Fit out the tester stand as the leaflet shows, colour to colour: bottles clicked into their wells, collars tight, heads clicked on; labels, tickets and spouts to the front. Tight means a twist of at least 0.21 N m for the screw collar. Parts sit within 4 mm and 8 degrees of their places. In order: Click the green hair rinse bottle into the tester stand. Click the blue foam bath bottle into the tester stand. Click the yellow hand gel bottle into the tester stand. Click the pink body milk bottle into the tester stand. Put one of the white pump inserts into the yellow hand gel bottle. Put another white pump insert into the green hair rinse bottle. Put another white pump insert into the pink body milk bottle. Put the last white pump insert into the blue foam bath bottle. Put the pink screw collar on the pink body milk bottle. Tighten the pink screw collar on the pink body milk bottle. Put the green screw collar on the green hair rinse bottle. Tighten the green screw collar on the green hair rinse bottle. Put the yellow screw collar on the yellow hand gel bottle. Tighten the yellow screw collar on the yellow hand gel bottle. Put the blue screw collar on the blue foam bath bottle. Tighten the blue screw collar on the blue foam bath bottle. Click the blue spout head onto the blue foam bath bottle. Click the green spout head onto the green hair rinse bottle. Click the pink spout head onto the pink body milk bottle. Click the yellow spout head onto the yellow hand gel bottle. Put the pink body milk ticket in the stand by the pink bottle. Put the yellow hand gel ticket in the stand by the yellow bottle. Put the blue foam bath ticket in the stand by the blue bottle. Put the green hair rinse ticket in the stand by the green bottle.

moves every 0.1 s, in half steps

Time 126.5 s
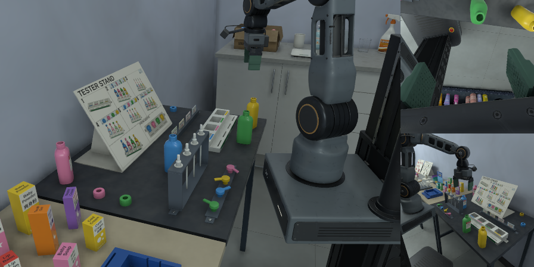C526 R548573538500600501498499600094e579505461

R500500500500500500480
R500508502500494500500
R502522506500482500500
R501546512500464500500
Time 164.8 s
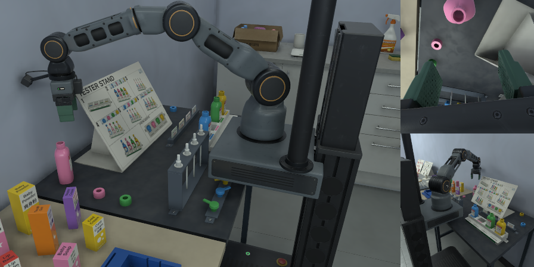C526 R406600476500600501477500597074e490530486

R473584489500490502500
R486588495500496502500
R496572500
R500548500
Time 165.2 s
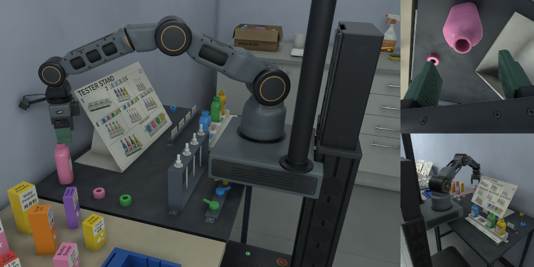C526 R404614475500600501474500597074e484540485

R502524500
hold
hold
hold
R488506497
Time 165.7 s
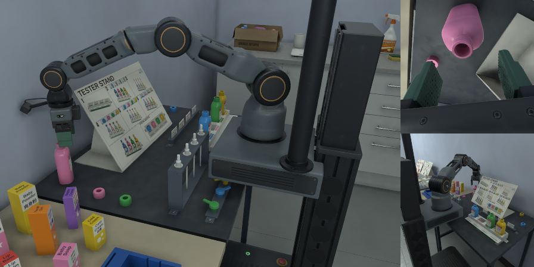C526 R404617475500600500474500597074e484541485

R476516493
R474530491
R478538491
R488550495
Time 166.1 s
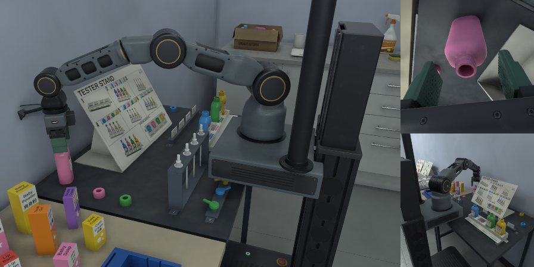C526 R400622473500600500474500597074e480550484

R496558498
R500552500
R500540500
R500522502
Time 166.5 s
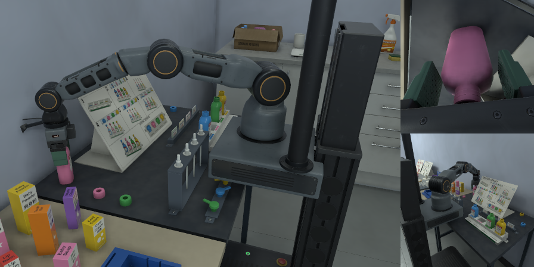C526 R399633473500600500474500597074e479556484

hold
hold
R500498500500500500474
hold
hold
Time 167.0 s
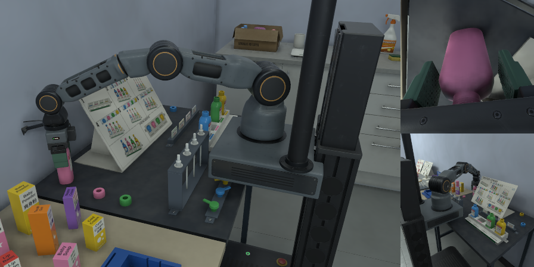C526 R399634473500600500474500597074e479557484

hold
hold
hold
hold
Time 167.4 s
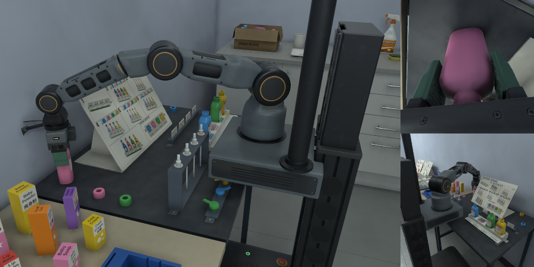C526 R399634473500600500474500597058e479557484

hold
R500498500
R502482500
R508466500
R528456503500502500500
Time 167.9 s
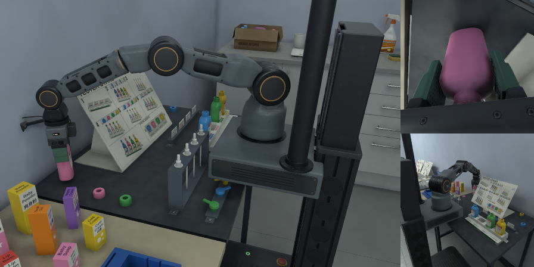C526 R400629473500600500474500597057e479554484

R548454506500506500500
R574448510500508500500
R591446513500508500500
R601448517500510498500
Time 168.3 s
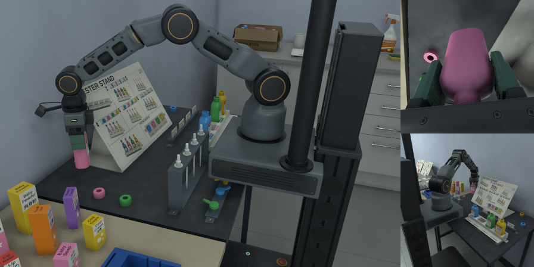C526 R416619475499600500480499598057e489532485

R605450521500510498500
R605456527500512498500
R604460533500512498500
R604466537500512498500
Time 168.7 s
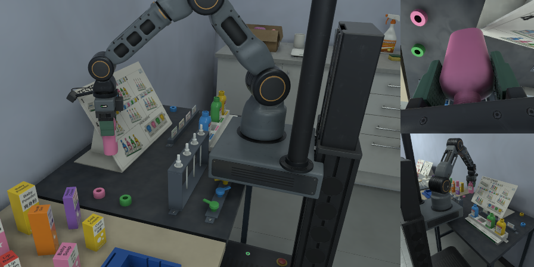C526 R435611480499600500487500599057e505514488

R604470541500512498500
R604474545500512498500
R604474549500512498500
R601476553500512498500
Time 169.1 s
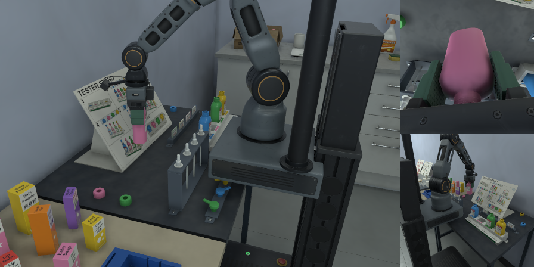C526 R459605490499600500496500600057e523503492

R599476557500514498500
R595476563500514498500
R591476569502512498500
R586478574502512498500
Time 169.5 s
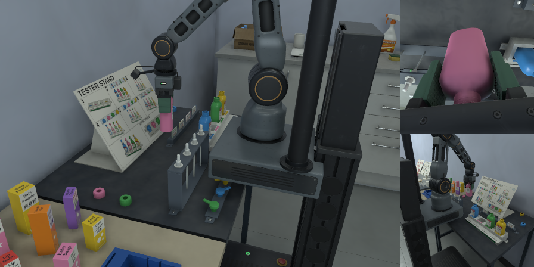C526 R479600503499600500506500600057e543497494

R582478580500512498500
R576480586500514500500
R572482590502514500500
R567484593502512498500
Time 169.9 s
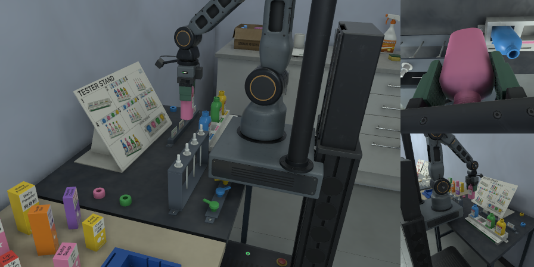C526 R493597519499600500514500599057e557496492

R565488597500512498500
R559490603500512498500
R555492605502512498500
R551494605502510498500
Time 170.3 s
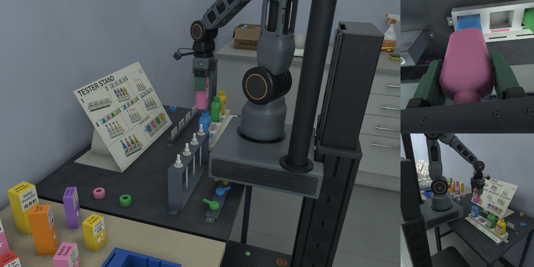C526 R507594541499600500523501597057e557496491

R547498600502510498500
R538510584502508498500
R529524564502506498500
R518546539502504500500
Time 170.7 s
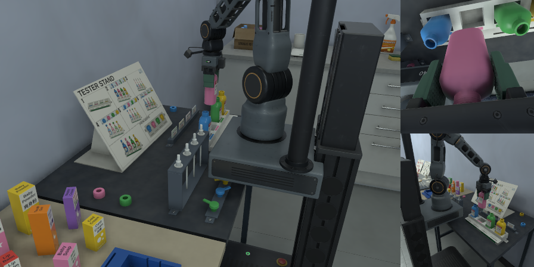C526 R515598557500600500528500596057e551496498

R509568522
R501590510500502500500
R500598504
R500582502
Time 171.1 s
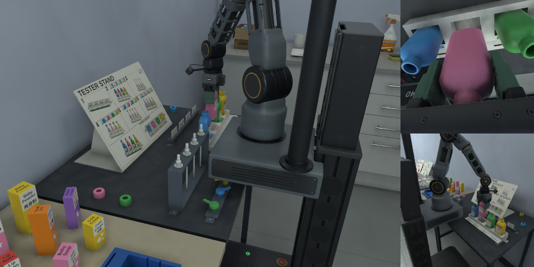C526 R516614558500600500530500596057e544499511

R500556500
R500528500
R500510500
hold
hold
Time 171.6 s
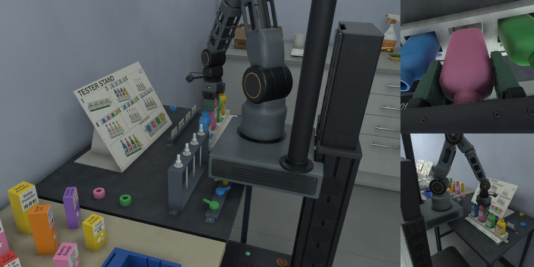C526 R516622558500600500530500596057e540501517

R498510502
R498524502500500498500
R500534502
R500536500
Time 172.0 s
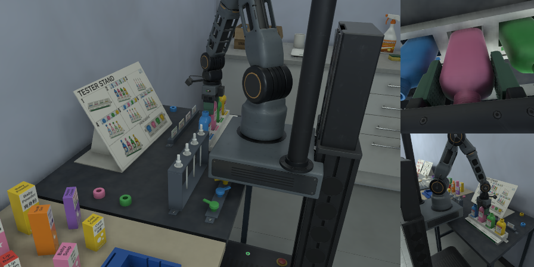C526 R516626559501600500529500596057e538503521

R500534500
R500532500
R500526500
R500522500
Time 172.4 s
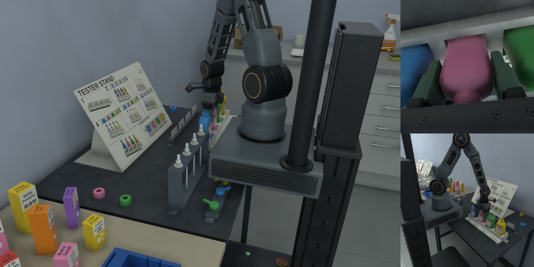C526 R516632559501600500529500596057e535506526

R500520500502500500500
R500526500
hold
hold
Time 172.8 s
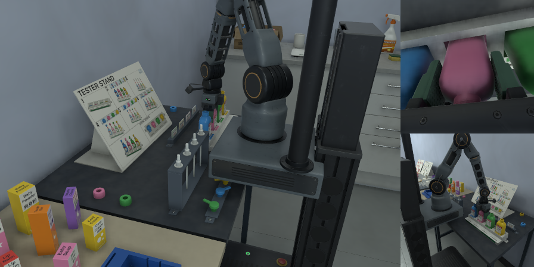C526 R516633559500600501529499596057e534507527

R500508500
R500498500
R500496500
hold
hold
R500500500500500500500
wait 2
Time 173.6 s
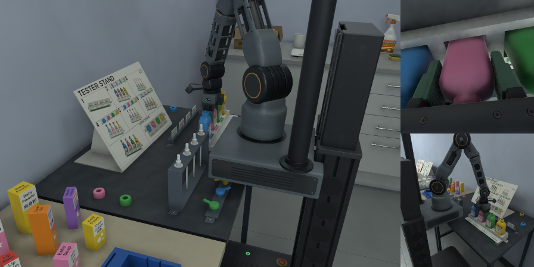C526 R516633559500600501529499596057e534507527

hold
R500500500500500500513
hold
hold
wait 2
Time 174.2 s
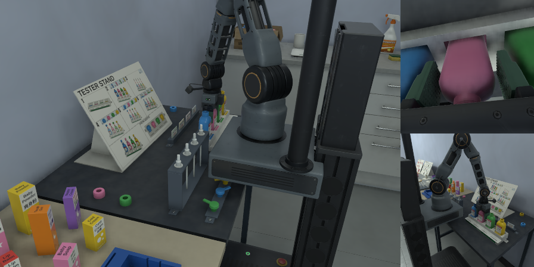C526 R516633559500600501529499596070e535507527

hold
R500492500
R500472500
R500444500
R500418500
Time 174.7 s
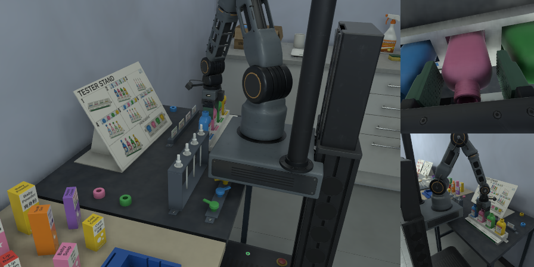C526 R516627559500600501529499596070e537504522

R500410500
R500426500
R500452500
R500478502
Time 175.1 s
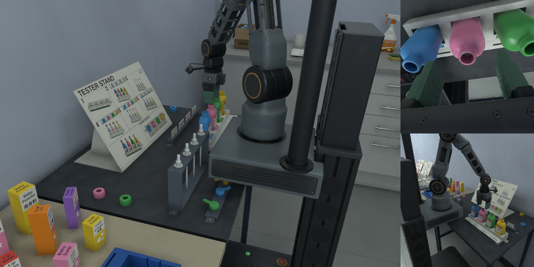C526 R516613558500600501529499596070e545499510

hold
R500500500
hold
B499500502
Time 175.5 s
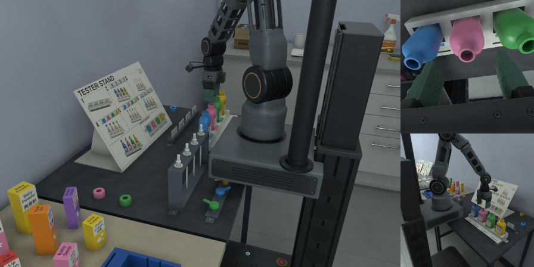C526 R516611558500600501529499596070e545498509

B497500510
B493500522
B489500537
B486499550
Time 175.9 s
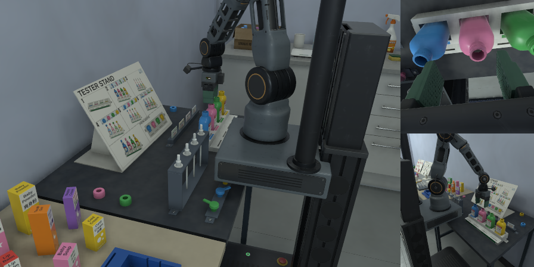C526 R514611555500600501524499597070e546498507

R498500500 B482499561
R498500498 B479499568
B477498573
B477498579
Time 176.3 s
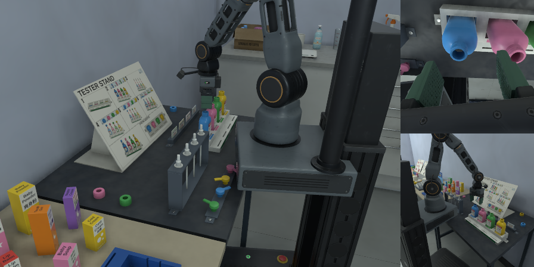C526 R511611541500600501505499600070e551498501

B476498580
B476498577
B477498574
B479498568
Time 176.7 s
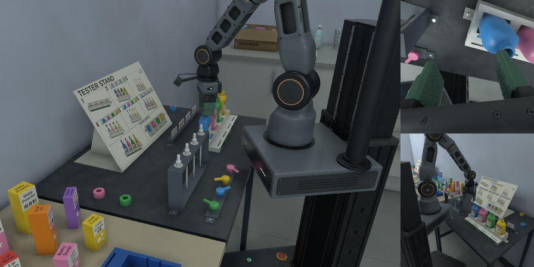C526 R510611523500600501480499598070e558498494

B482499559
B485499548
B489499537
R498500502 B493499525
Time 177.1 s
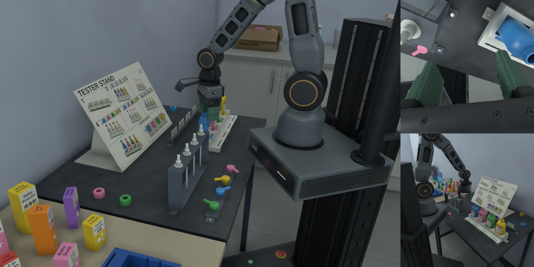C526 R511611514500600501468499595070e564498491

B497500511
R500500502
hold
hold
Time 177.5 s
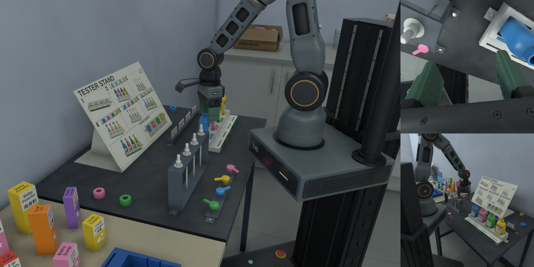C526 R512611513500600501466499594070e565498491

hold
R498492496500504500460
R496486492500508500500
R493486482500520500500
R490492469500532500500
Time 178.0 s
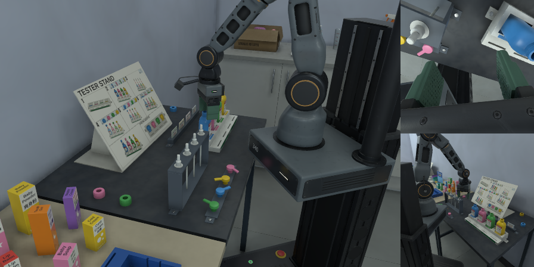C526 R511609511500600501473499596070e566498490

R484496455500546500500
R481496447500556500500
R481496445500556502500
R482498451498552502500
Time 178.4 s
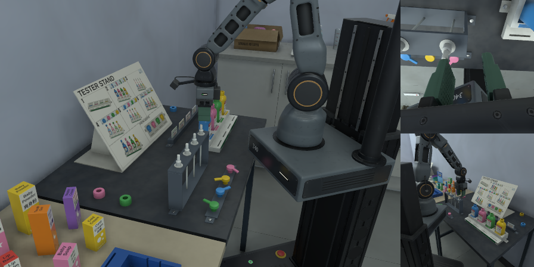C526 R507608501500600501509499600034e566498487

R488500463498538500500
R491502478498524500500
R497502490500512500500
hold
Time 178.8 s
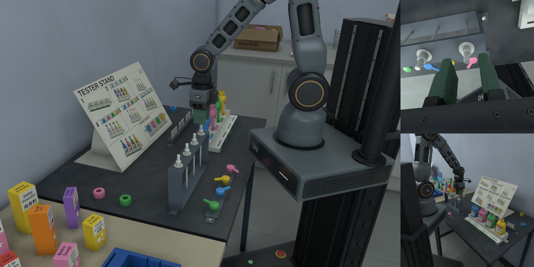C526 R505608495499600501529500596030e565498486

hold
hold
R500520500
R500540498498500500500
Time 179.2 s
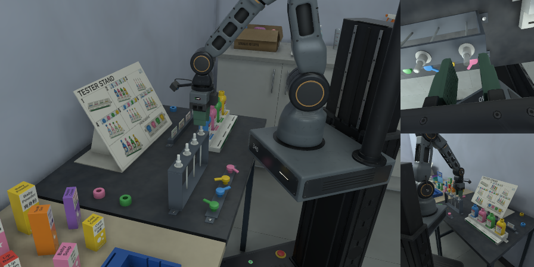C526 R505610495499600501529500596030e564498486

R498550498
R498544500
R500528500
hold
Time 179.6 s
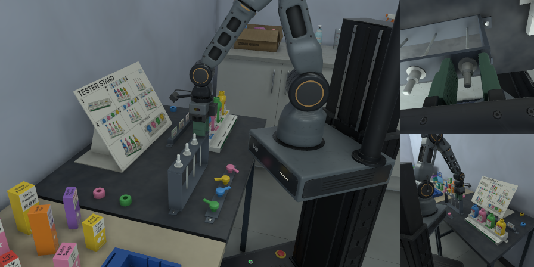C526 R505619495500600500530500596030e556501488

hold
R500500500500500500477
R500500500
hold
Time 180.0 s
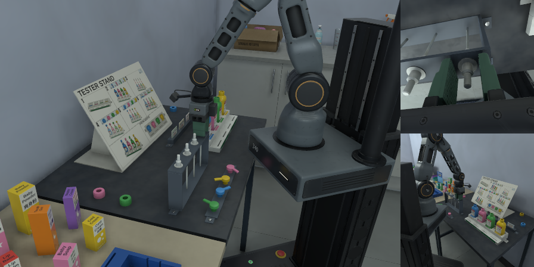C526 R505619495500600500530500596027e556501488

hold
hold
hold
R500498500
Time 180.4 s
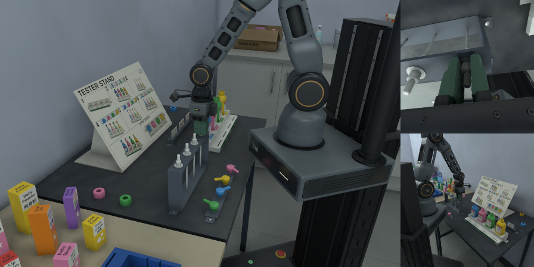C526 R505618495500600500530500596013e556501488

R500482500
R500460500
R500428500
R500404500
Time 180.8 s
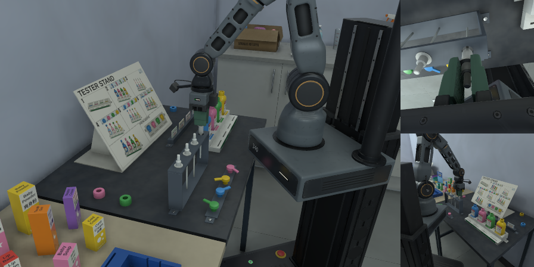C526 R505608495499600500530500596013e563499486

R500392500
R500394500
R500414502
R502438508
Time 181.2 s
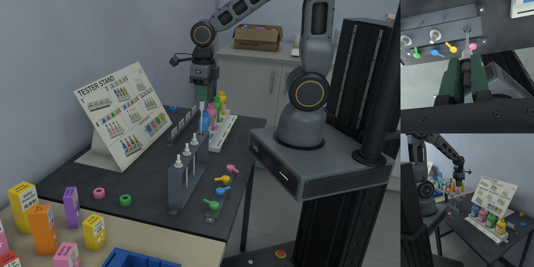C526 R505589495499600500530500596013e578496484

R505464522
R510482543
R516492571
R523496593
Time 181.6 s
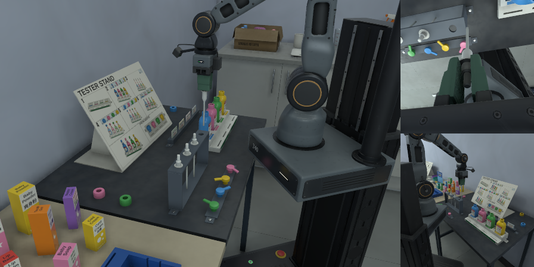C526 R508584506500600499530501596013e581496484

R529496608
R530496612
R528496612
R528498612
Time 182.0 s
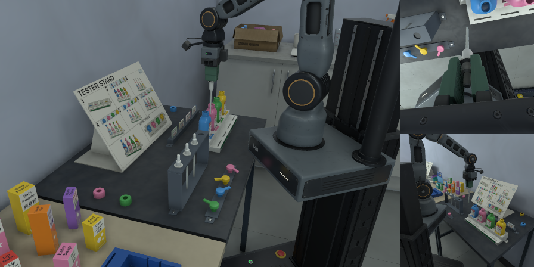C526 R514583529500600499530501596013e578496486

R528498612
R528498612
R528496614
R530498614
